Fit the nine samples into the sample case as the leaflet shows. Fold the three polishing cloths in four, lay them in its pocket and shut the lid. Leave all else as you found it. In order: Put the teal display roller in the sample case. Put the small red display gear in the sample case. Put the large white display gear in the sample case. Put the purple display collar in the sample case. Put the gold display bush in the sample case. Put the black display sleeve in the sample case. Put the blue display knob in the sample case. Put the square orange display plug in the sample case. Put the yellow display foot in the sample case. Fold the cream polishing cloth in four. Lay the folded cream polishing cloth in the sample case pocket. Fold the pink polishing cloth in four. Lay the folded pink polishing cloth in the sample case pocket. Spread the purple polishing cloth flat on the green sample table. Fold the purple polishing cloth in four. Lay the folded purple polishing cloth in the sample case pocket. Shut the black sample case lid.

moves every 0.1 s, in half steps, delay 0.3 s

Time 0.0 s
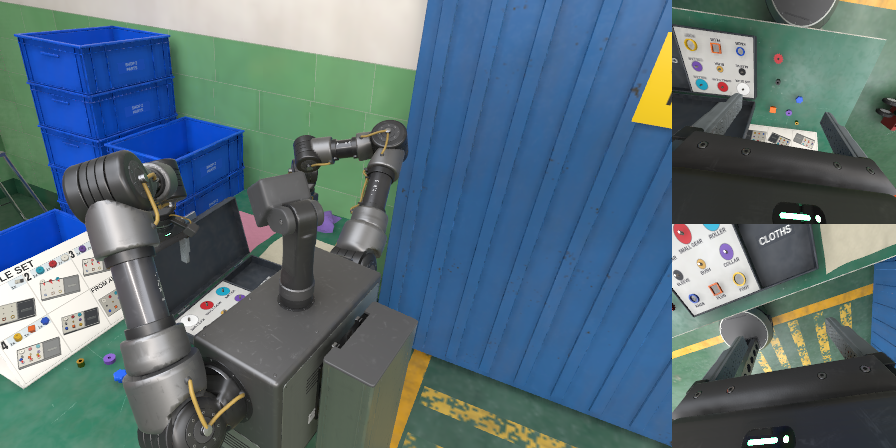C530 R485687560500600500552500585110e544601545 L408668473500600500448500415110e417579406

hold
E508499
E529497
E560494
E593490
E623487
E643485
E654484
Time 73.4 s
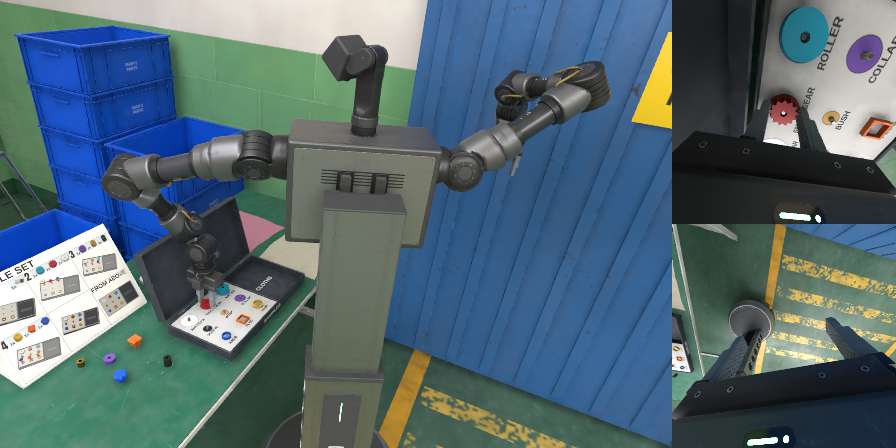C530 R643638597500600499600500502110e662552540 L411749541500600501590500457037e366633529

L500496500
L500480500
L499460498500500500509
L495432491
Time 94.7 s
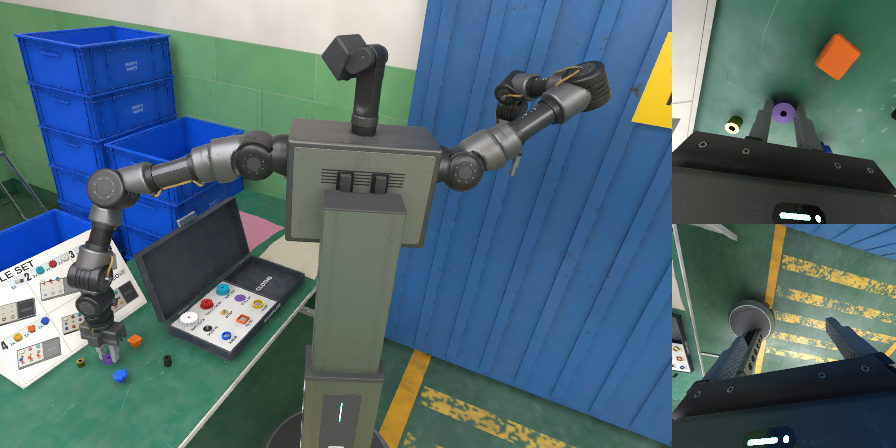C530 R642638597500600499600500502110e662552540 L355757485501600500598499480030e365632512

L565452504500498500500
L582472516500494500500
L592484526
L592484526499494498500
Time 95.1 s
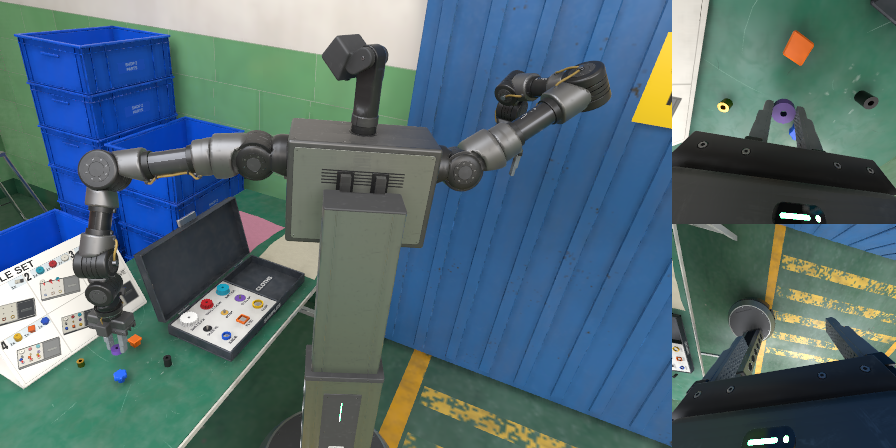C530 R643638597500600499600500502110e662551540 L365744484500600500598500480030e363619511

L592484526500492500500
L592484529502492499500
L583490544502490499500
L570496565500490500500
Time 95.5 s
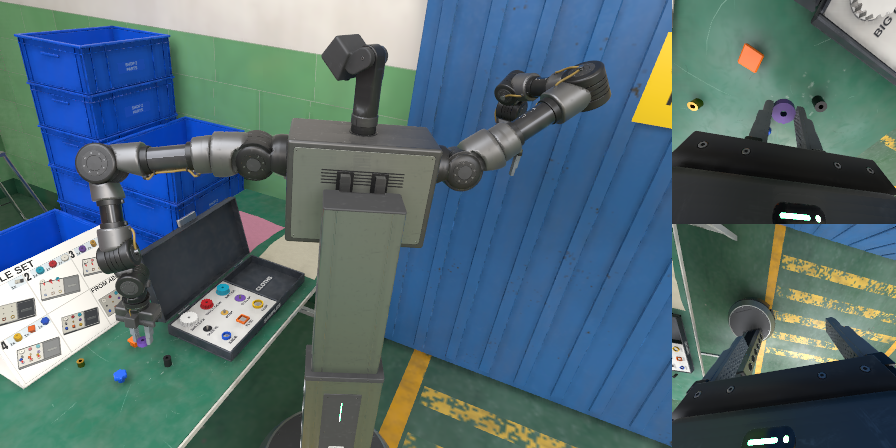C530 R642638597500600499600500502110e662551540 L384741489499600499599500485030e362616512

L562502578499488498500
L561502579499488498500
L562500578500488500500
L562500578500488500500
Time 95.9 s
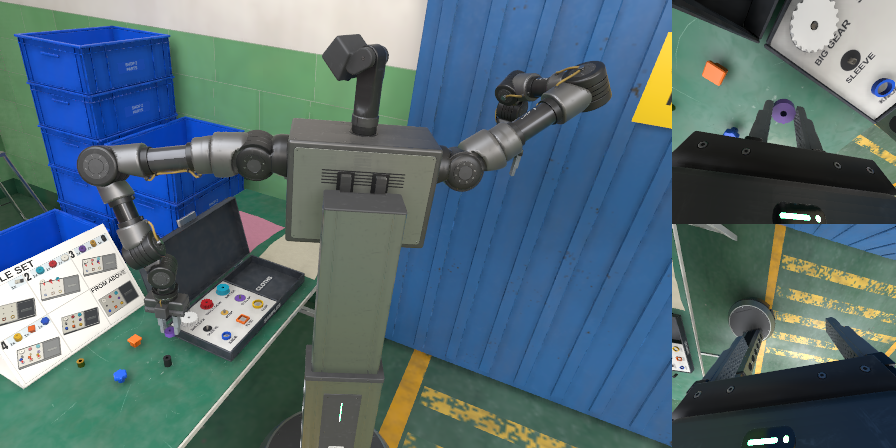C530 R643638597500600499600500502110e662551540 L399740500500600500600500492030e362618513

L564500580500488500500
L561500577500488500500
L557500575500488500500e511544545
L549502574500490500500e514544556
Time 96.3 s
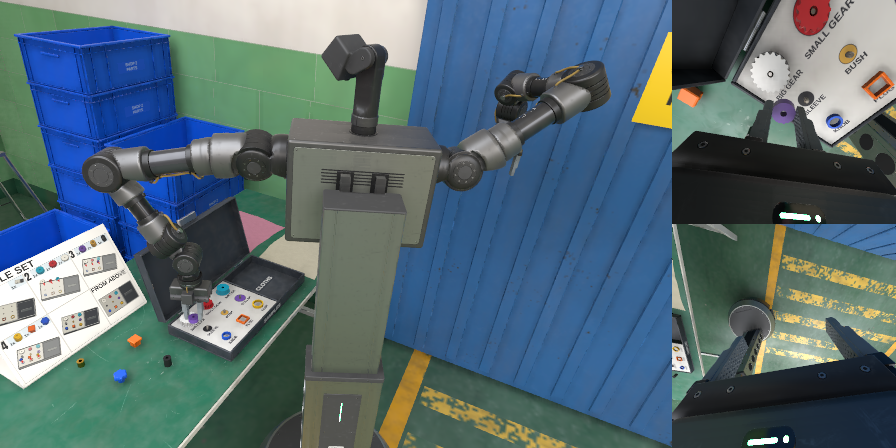C530 R643638597500600499600500502110e662551540 L411740516500600500600500501030e363624518

L545504572500492500500
L545502569500494500500
L548502569500494500500
L545502569498492501500
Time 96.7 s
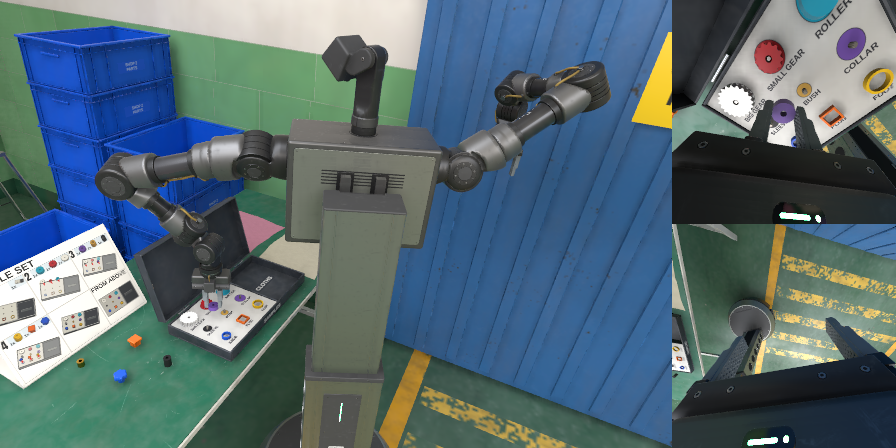C530 R643638597500600499600500502110e662552540 L422740531500600500600500508030e366632528

L545504572498492501500
L542504569498492501500
L529512546
L517518525
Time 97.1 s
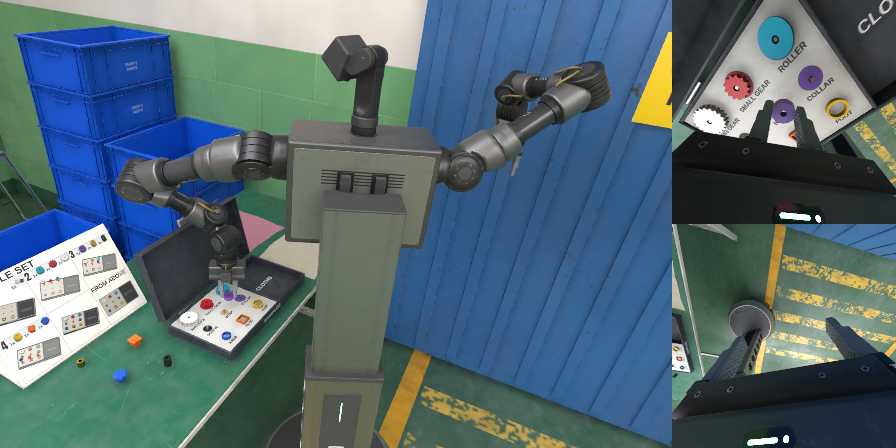C530 R643638597500600499600500502110e662552540 L431740545500600500599500513030e372641543

L507522509
L505520506
L504514505
L502506503
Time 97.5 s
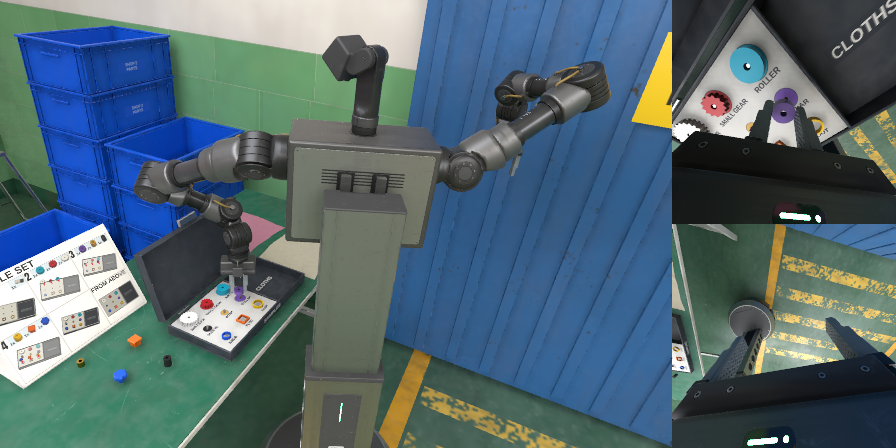C530 R643638597500600499600500502110e662552540 L436744552500600499599500515030e377646550

hold
hold
hold
hold
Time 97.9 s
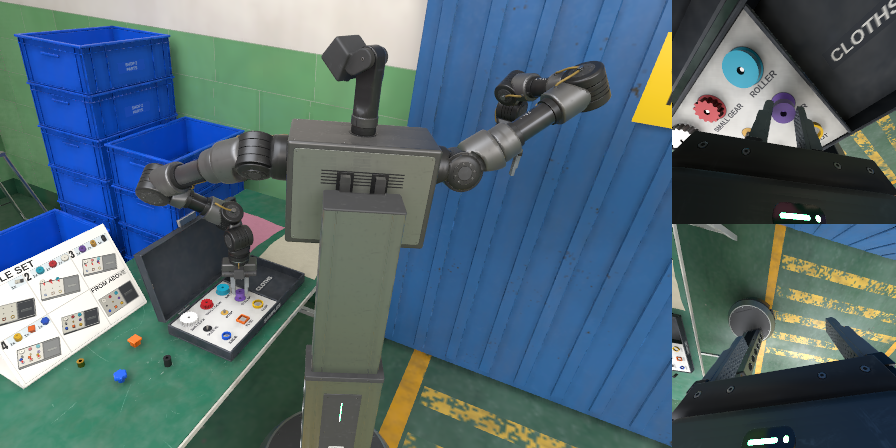C530 R643638597500600499600500502110e662552540 L436745553500600500599500515030e378647551

hold
L499500498
hold
hold
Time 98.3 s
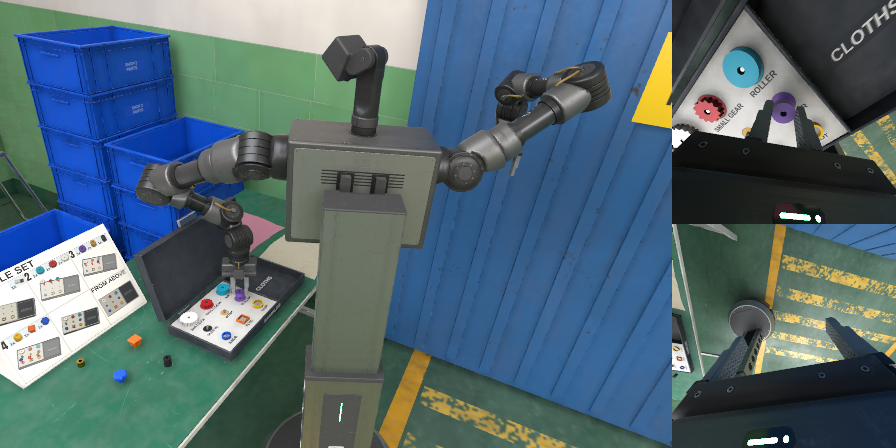C530 R643638597500600499600500502110e662552540 L436745553500600500599500515030e378647550

hold
L500502500
L500506500
L500508500
L500508500
L501508502
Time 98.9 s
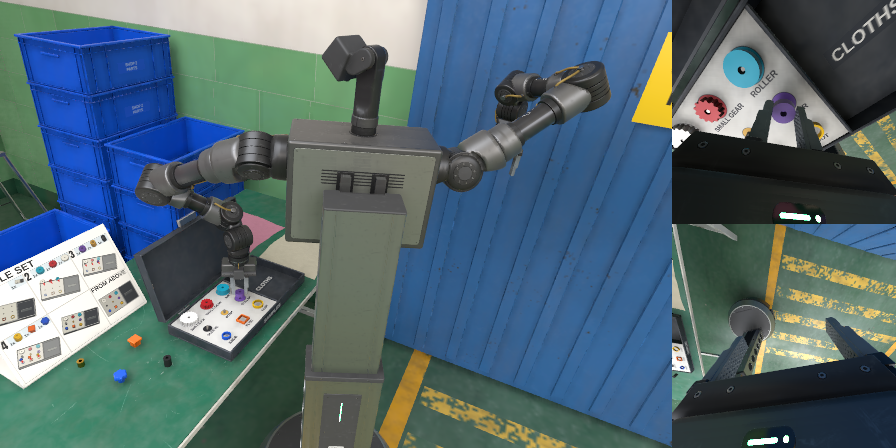C530 R643638597500600499600500502110e662552540 L436746553500600500599500515030e378648550

L500508500
L500508500
L500508500
L500508500
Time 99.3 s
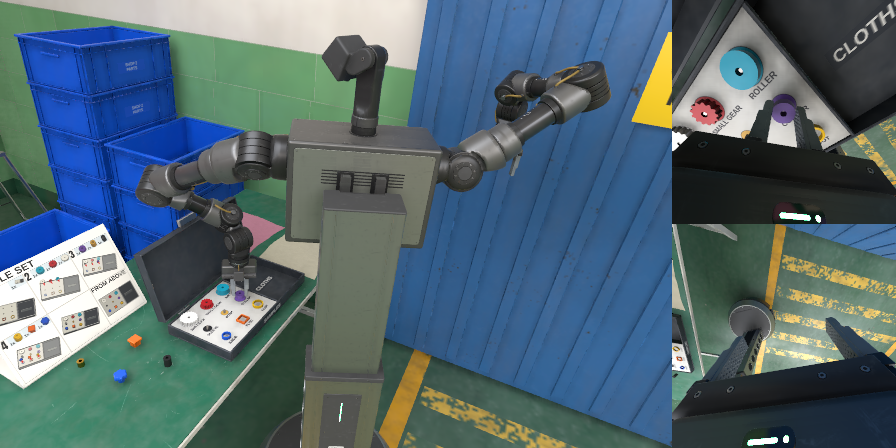C530 R643638597500600499600500502110e662552540 L436748553500600500599500515030e378648550

L500508500
L500508500
L500508500
L499510498
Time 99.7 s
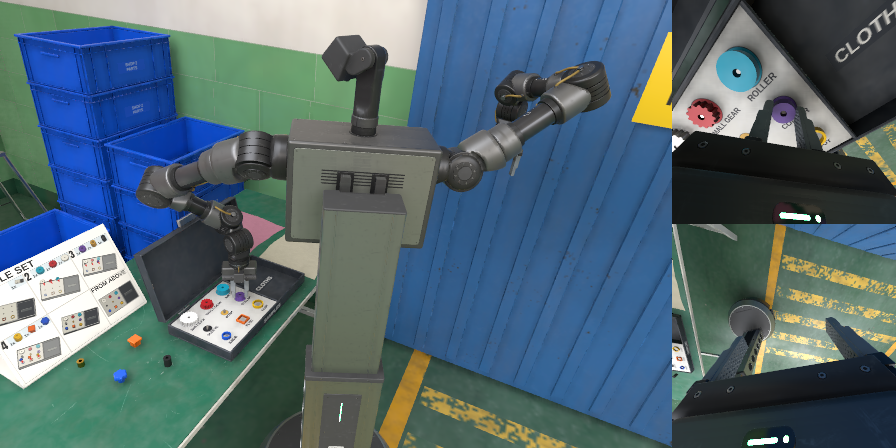C530 R643638597500600499600500502110e662552540 L436749553500600500599500515030e379649550

L499514498
hold
hold
hold
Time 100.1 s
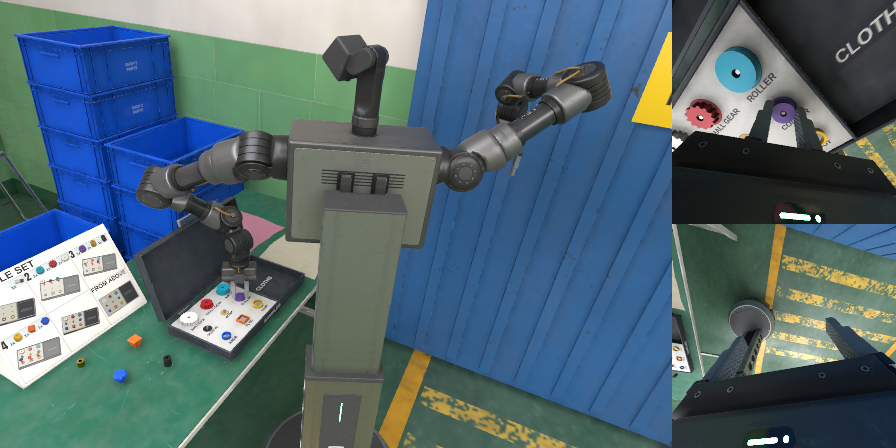C530 R643638597499600500600501502110e662552540 L436749553500600500599500515030e379649549

L499506498
L499502498500500500514e501498507
L499500498
hold
hold
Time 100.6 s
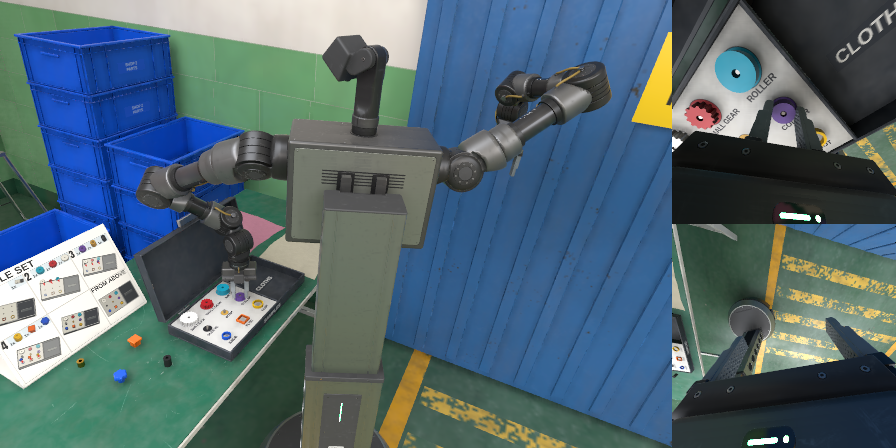C530 R643638597499600499600501502110e662552540 L436750553500600500599500515030e379649549

L500496500
L501484502
L500470500
L498454497
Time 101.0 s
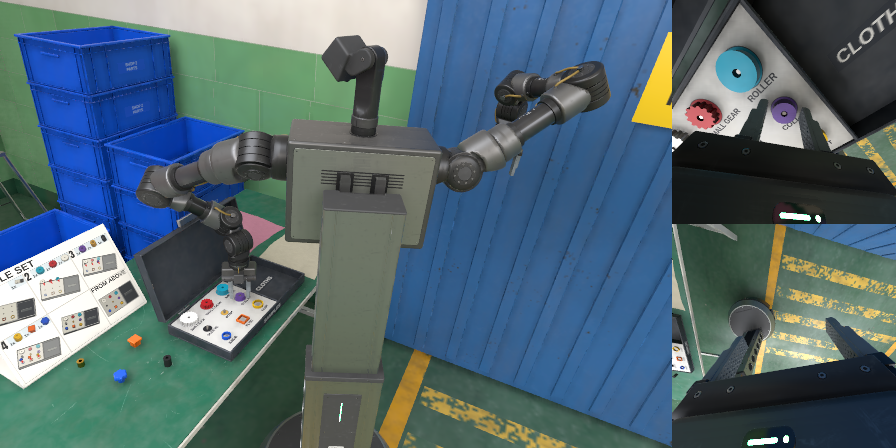C530 R643638597500600499600500502110e662552540 L436749553500600500599500515044e379649550

L495450491
L498464494
L498486497
hold
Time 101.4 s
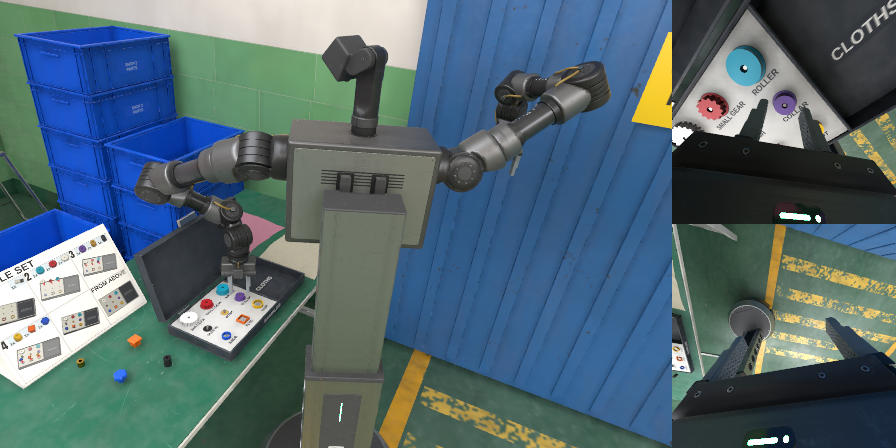C530 R643638597500600499600500502110e662552540 L435741552500600500599500515044e377645551

hold
hold
hold
L480498465500504500500
L459496433500508500500
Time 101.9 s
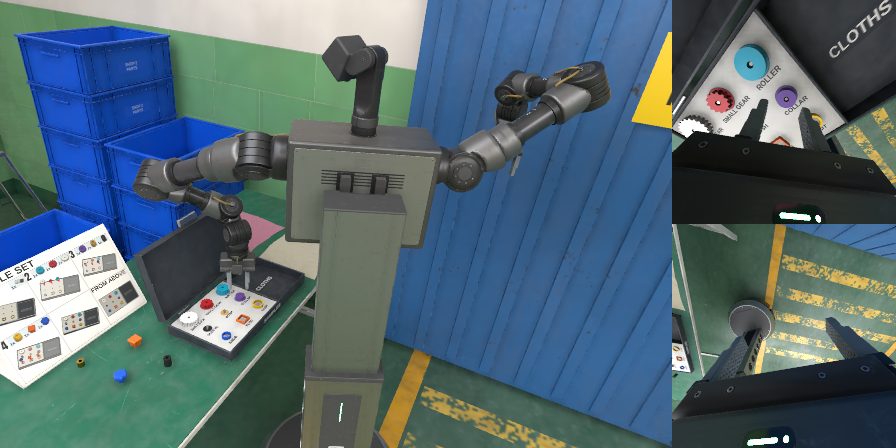C530 R643638597500600499600500502110e662552540 L435740552500600500599500515044e377644551

L444494411500510500500
L446494413500510497500
L447494414500510497500
L447494417500510500497
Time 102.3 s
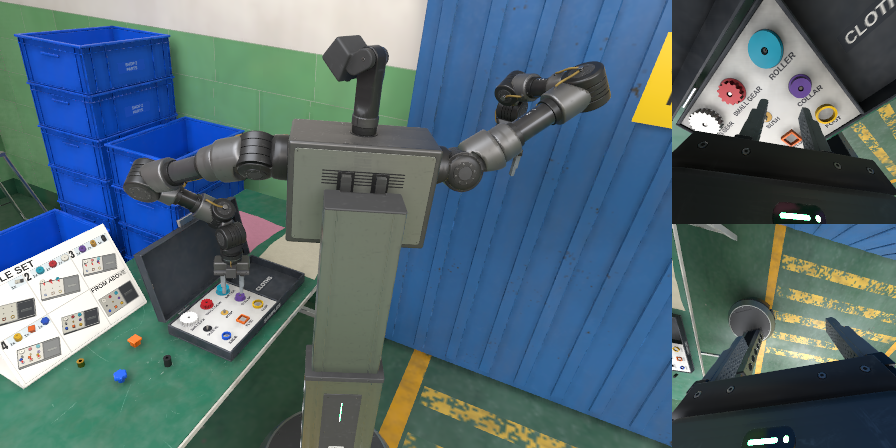C530 R643638597499600499600501502110e662552540 L429739541500600500599500510044e370639539

L448492419500510500500
L444492417500510500500
L435496419502510499500
L428498422503510500500
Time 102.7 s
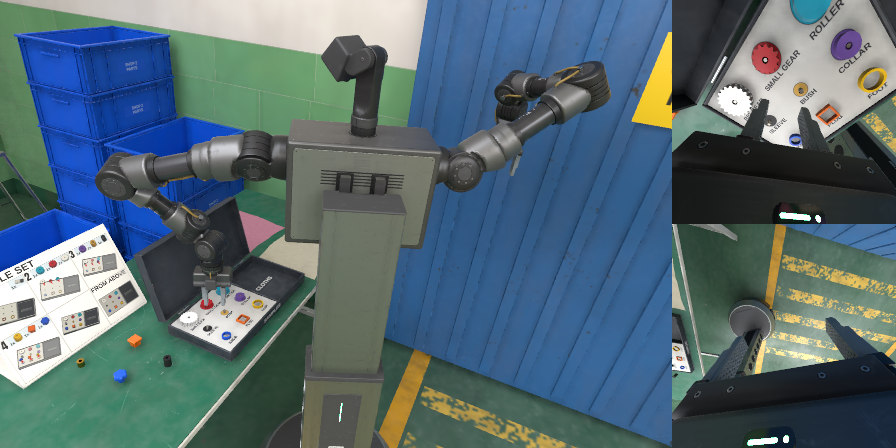C530 R643638597500600499600500502110e662552540 L418738524500600499600500504041e364628522

L422500422502510499500
L423500423500510500500
L424500425500510500500
L427500425500510500500
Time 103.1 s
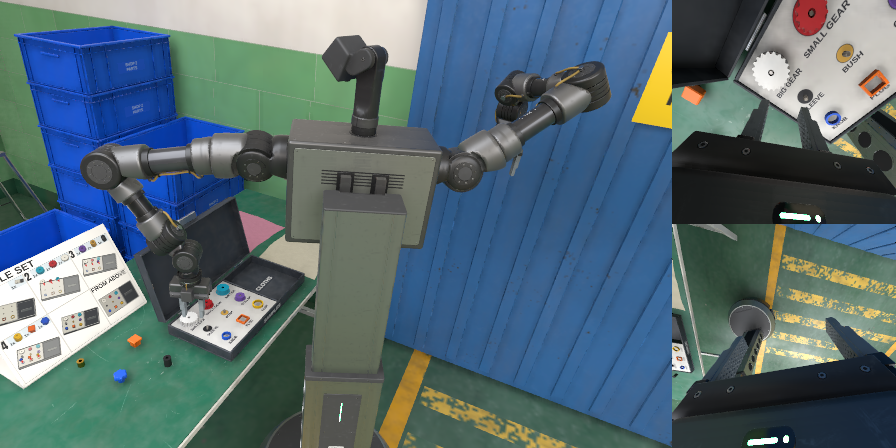C530 R643638597500600499600500502110e662552540 L404737508500600500600500497041e362617514

L424498420500510500500
L424500425500510500497
L417504438500508500500
L415508458501506502500
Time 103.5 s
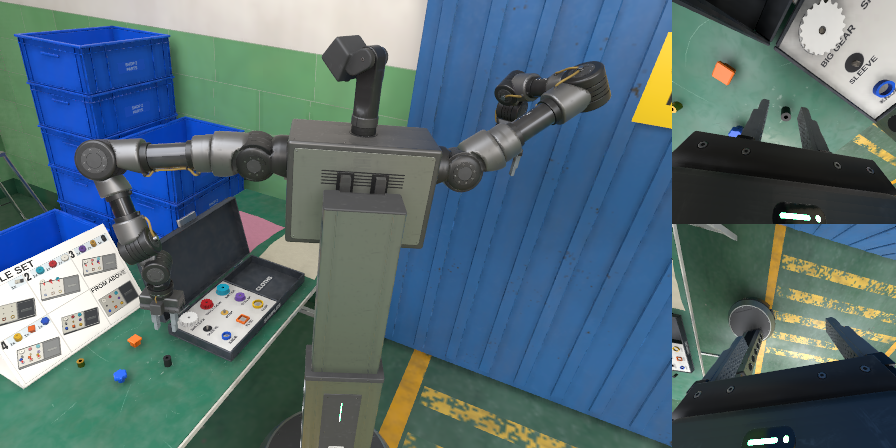C530 R643638597500600499600500502110e662552540 L389737493501600499599499490041e362613512

L414508466501506502500
L413506467500506500500
L411506466500506500500
L411510469498506501500
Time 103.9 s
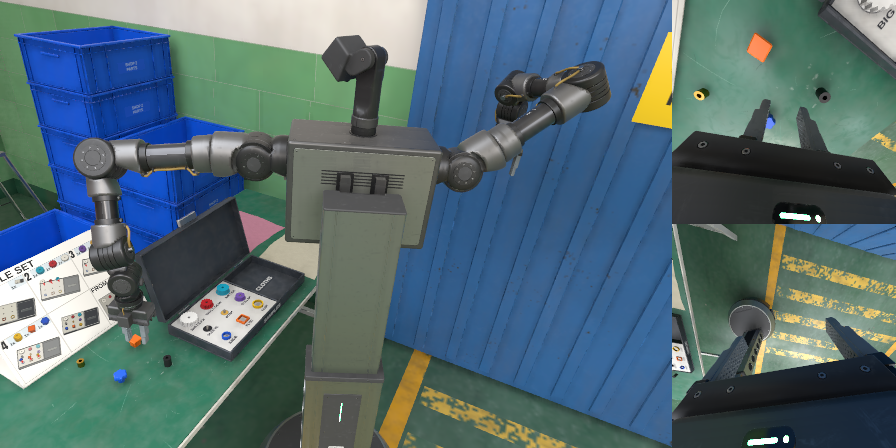C530 R643638597500600499600500502110e662552540 L372739483500600500599500484038e362614511

L408518484
L402526502
L399530511
L405528512
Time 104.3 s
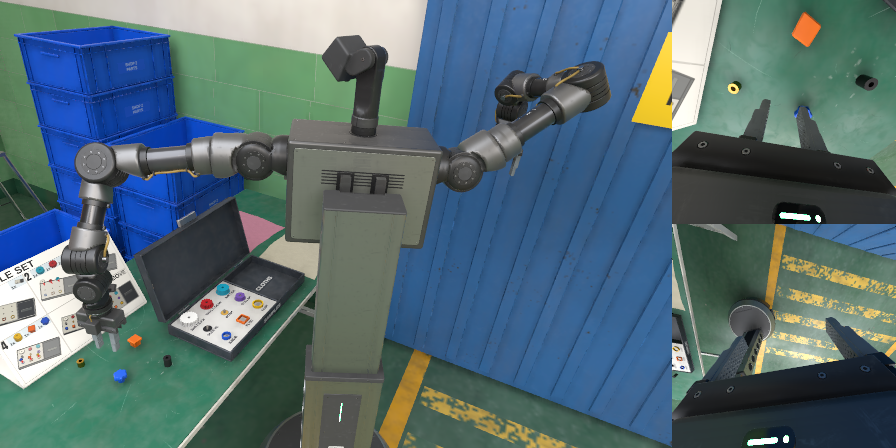C530 R643638597500600499600501502110e662552540 L354741477500600499598499481038e363618510

L439518507
L476508502501502502500
hold
hold
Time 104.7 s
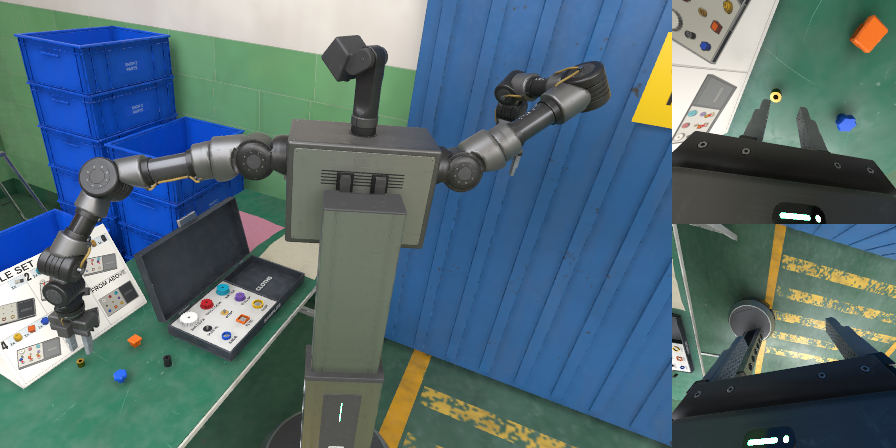C530 R642638597500600499600500502110e662552540 L336746479501600499598499481038e364628508

hold
hold
L498500501
L498500501
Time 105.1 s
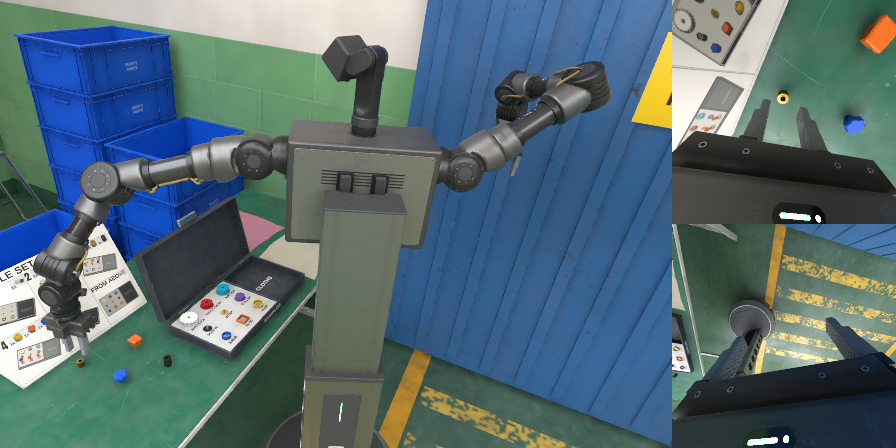C530 R643638597500600499600500502110e662552540 L336746479500600500598500480038e365628508

L498500501
hold
hold
hold
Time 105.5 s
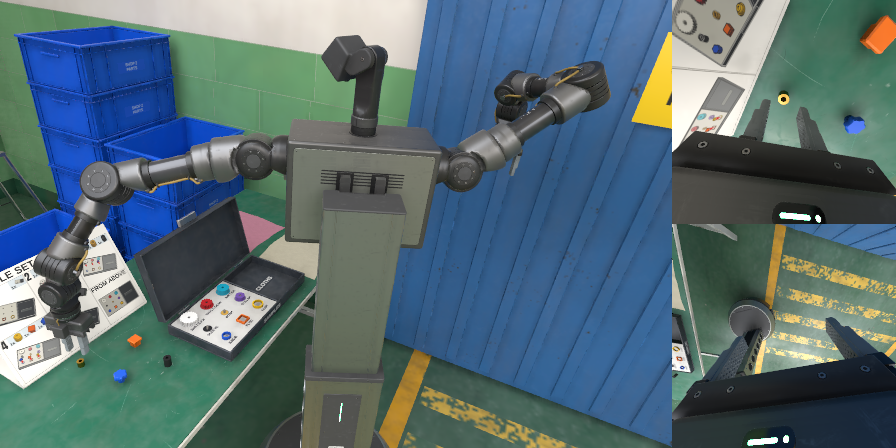C530 R642638597500600499600500502110e662552540 L336746479500600500598500480038e365628508

L500532500500500500495
L500560500
L503568500
L497548500
L500526500
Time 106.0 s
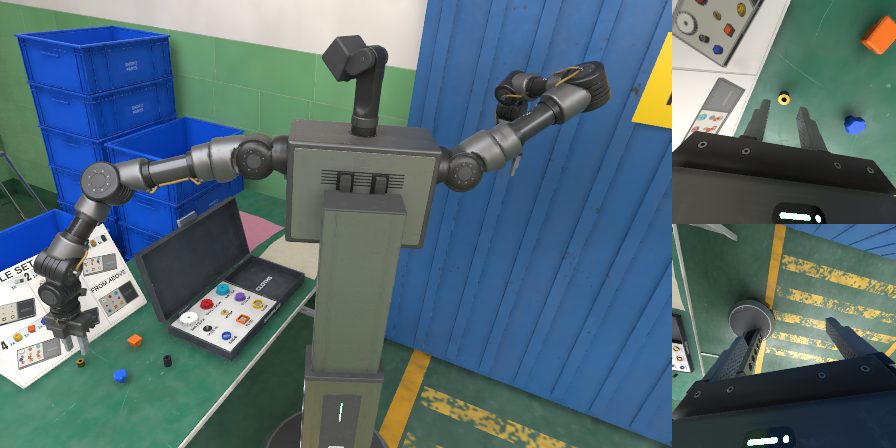C530 R643638597500600499600500502110e662552540 L336750479500600500598500480033e366634507

hold
hold
L500498500498500501467
hold
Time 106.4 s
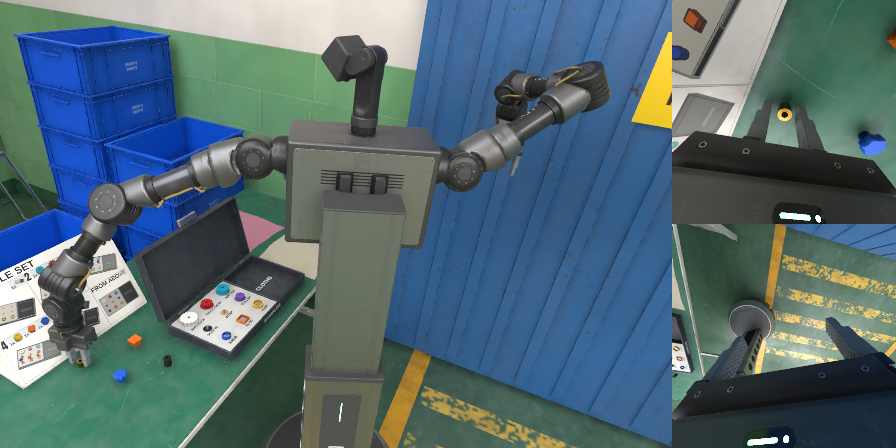C530 R642638597500600499600500502110e662552540 L336758479500600500598500480033e369641505

hold
hold
L500500500
hold
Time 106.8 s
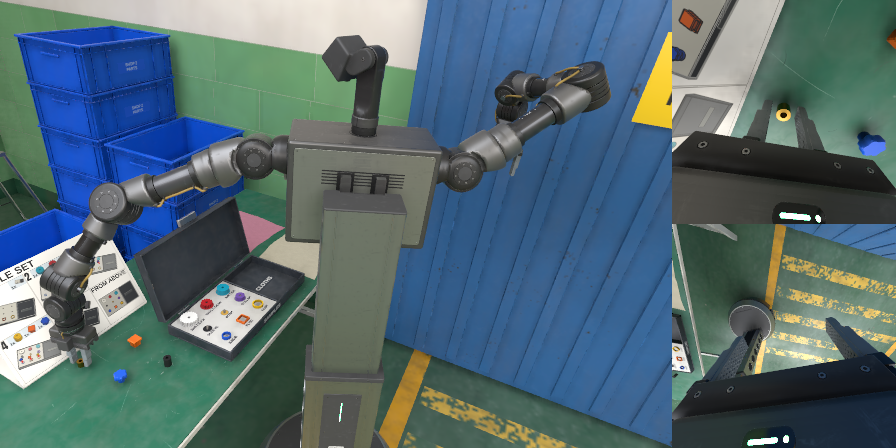C530 R643638597500600499600500502110e662552540 L336758479500600499598500480026e369641505

hold
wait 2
L522474495
L545448492
L558432492
